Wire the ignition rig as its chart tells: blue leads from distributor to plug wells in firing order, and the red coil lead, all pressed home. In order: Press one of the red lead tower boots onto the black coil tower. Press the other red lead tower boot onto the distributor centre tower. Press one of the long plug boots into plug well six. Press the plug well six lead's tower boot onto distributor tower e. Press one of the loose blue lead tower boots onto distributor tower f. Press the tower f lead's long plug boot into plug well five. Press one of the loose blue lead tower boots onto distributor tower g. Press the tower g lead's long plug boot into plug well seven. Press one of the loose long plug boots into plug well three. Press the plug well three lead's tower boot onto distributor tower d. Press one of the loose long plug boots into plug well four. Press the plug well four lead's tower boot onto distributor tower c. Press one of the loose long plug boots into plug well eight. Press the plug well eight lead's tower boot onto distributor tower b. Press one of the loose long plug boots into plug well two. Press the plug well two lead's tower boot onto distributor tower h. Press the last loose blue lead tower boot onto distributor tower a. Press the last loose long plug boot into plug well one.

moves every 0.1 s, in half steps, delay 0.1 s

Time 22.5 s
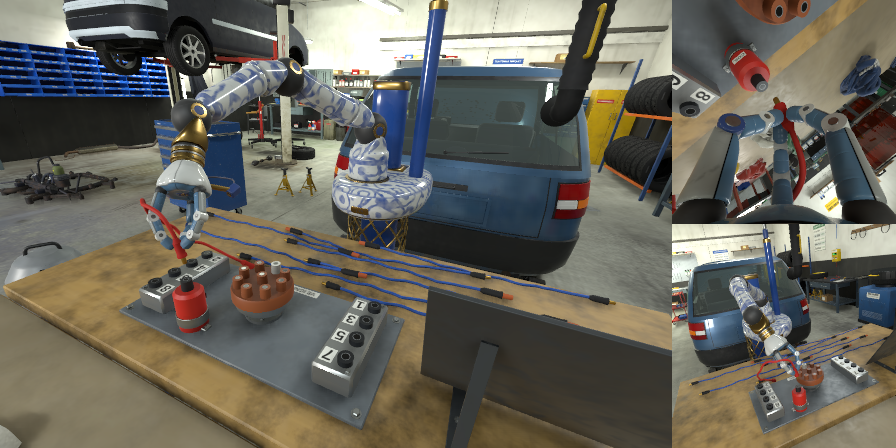C523 R428562366506578437508437423009t500491643i512505645m486503646e461489474

R501516494
hold
hold
hold
hold
hold
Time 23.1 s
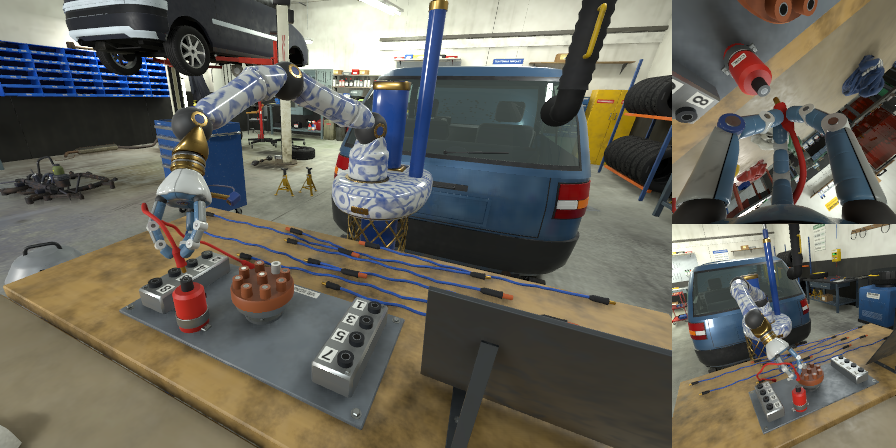C523 R428564365506578437508437423009t500491643i512505645m486503646e461490473

hold
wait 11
R502502500503500505500
R504506503504500511500
R507510505507500518500
R507510507509500520500
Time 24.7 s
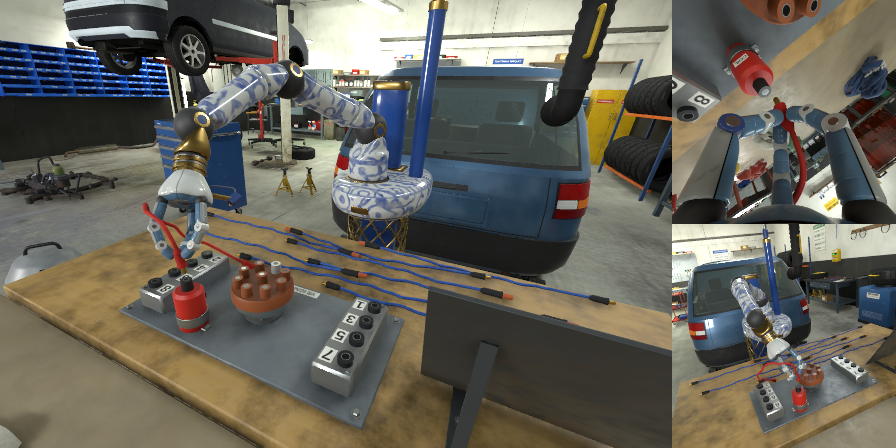C523 R428565365502579439511439422009t500491643i512505645m486503646e463488472

R507508505509500518500
R503508505506500513500
R502504502503500509500
hold
hold
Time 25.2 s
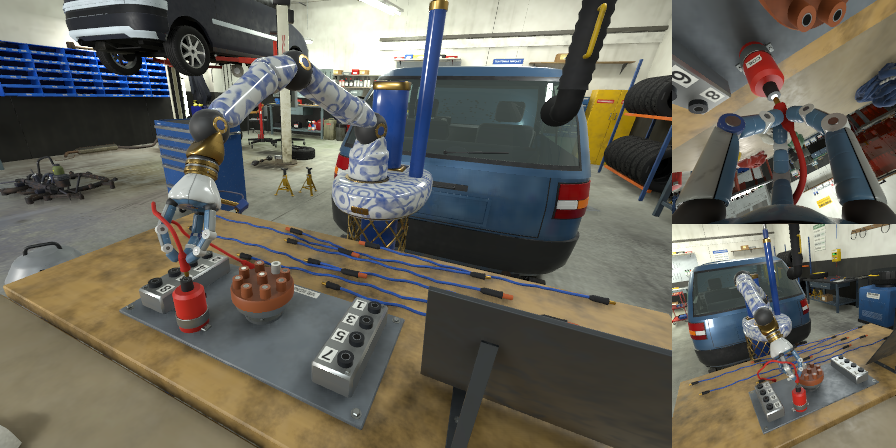C523 R429567366492582443518445419009t500491643i512505645m486503646e467484470

hold
hold
hold
hold
hold
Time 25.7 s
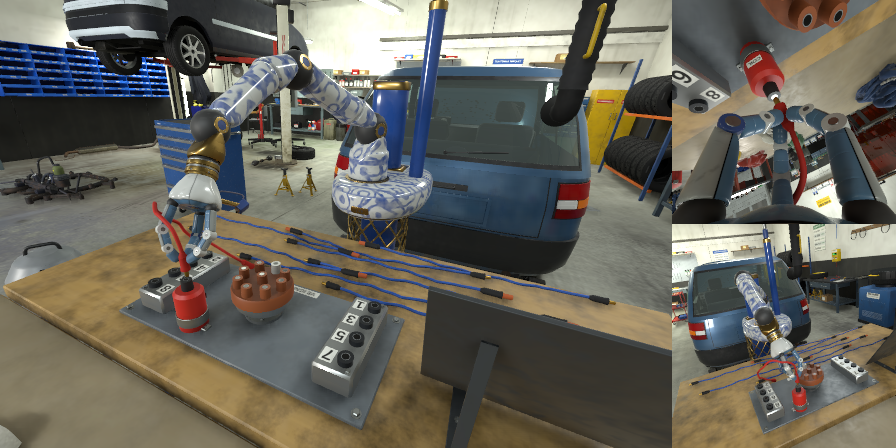C523 R429567366492582443518445419008t500491643i512505645m486503646e467484470

hold
hold
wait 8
R502502502
R503504505
R500504502
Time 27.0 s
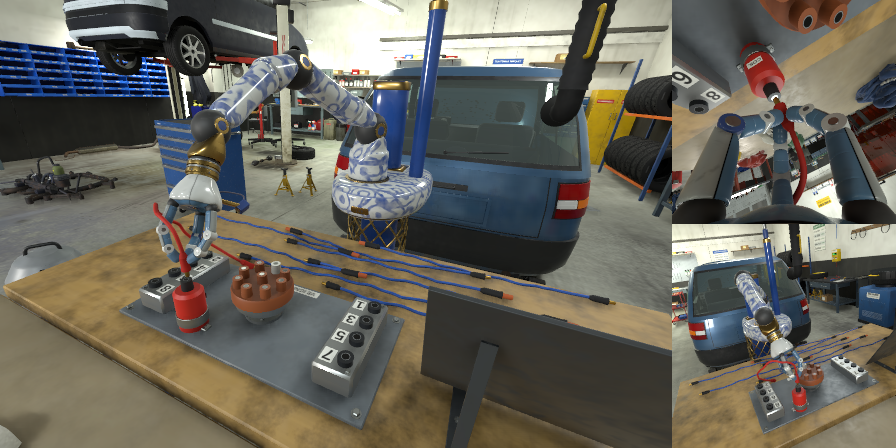C523 R429568367492582443518445419008t500491643i512505645m486503646e467484470

R497504495
R495506493
R495508493
R498508498500500498500
R500508500
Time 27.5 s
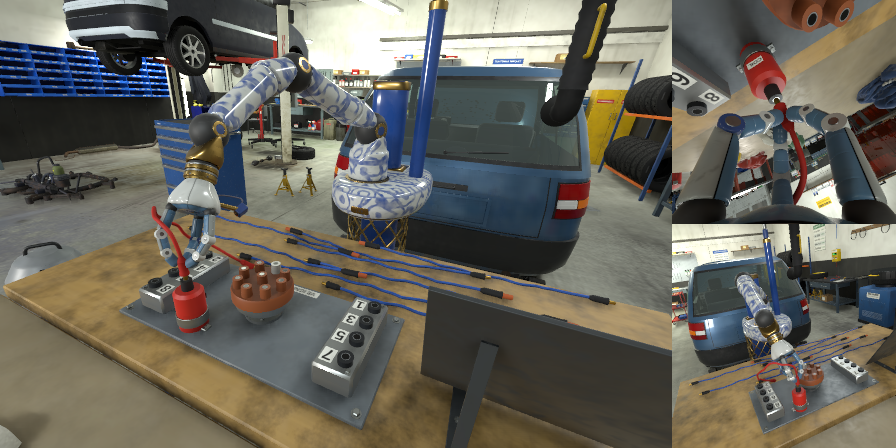C523 R429569365493582443518445419008t500491643i512505645m486503646e466486469

R500512502502500498500
R500514502
R500516500
R500514500500500498500
hold
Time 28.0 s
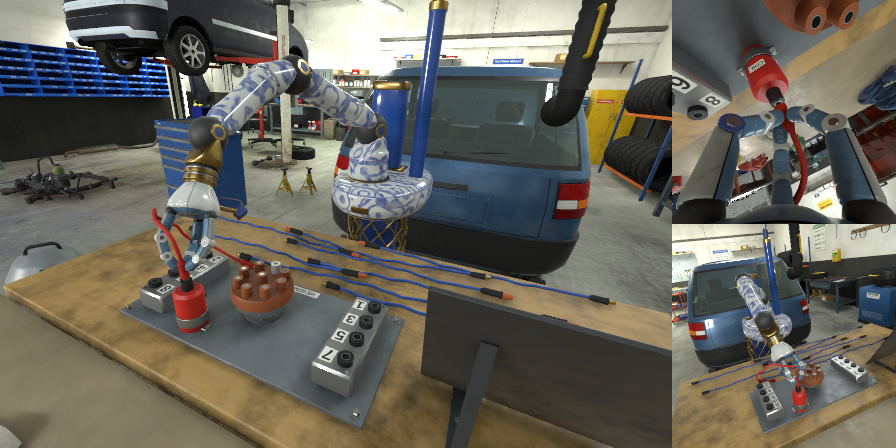C523 R428571366493582443518445418008t500491643i511506645m486503646e466487468

hold
R500500498500500500500
hold
R500502500
R500502500502500500500
